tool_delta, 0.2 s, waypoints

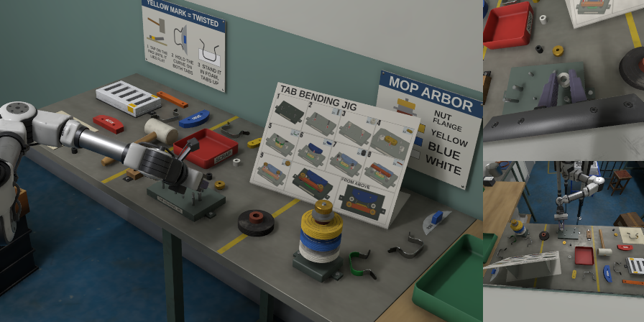R -94 935 1439, 42 64 64, 84 0 -55, 20. Base. Camera 1816, 1 52 86, 100 -2 0

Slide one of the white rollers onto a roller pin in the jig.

R495498504500500500480 B500500500
